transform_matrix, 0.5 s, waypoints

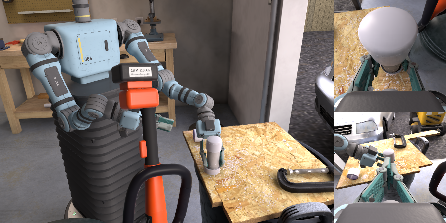R 544 -34 930, 63 69 -36, 70 -70 -12, 0. L 642 85 782, 59 -48 -65, -64 -77 -2, 45. Camera 1132 -566 1333, -68 62 -41, 69 72 -4
right matrix: 0.335 0.705 0.625 0.544 0.174 -0.699 0.694 -0.034 0.926 -0.124 -0.357 0.930; gripper: 0.000
left matrix: 0.492 -0.639 0.592 0.642 -0.425 -0.769 -0.478 0.085 0.760 -0.016 -0.649 0.782; gripper: 0.045

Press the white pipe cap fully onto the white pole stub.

right matrix: 0.215 0.766 0.606 0.621 0.221 -0.643 0.734 0.056 0.951 -0.024 -0.308 0.912
left matrix: 0.493 -0.639 0.590 0.642 -0.425 -0.769 -0.478 0.086 0.759 -0.015 -0.650 0.781; gripper: 0.030
